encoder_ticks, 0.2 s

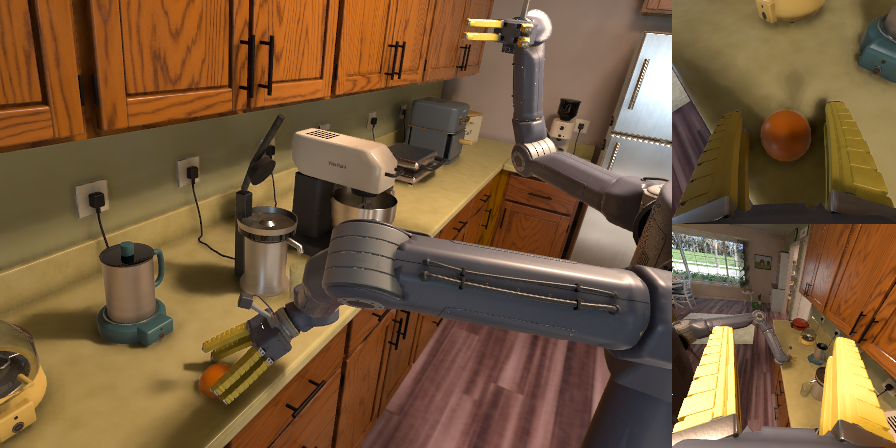R joints 84 48 -13 96 -83 94 -38, 481 -274 675, 20 98 -7, 98 -20 2, 110. L joints 97 25 -136 88 -163 94 106, 747 355 28, 55 63 -55, 76 -65 0, 96. Camera 267 902 668, 39 -83 -40, -88 -46 10
3002,2589,1905,3144,1100,3121,1619,110,3147,2331,502,3053,189,3118,3249,96

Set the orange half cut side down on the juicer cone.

3002,2589,1905,3144,1100,3121,1619,110,3139,2332,503,3046,184,3112,3252,96
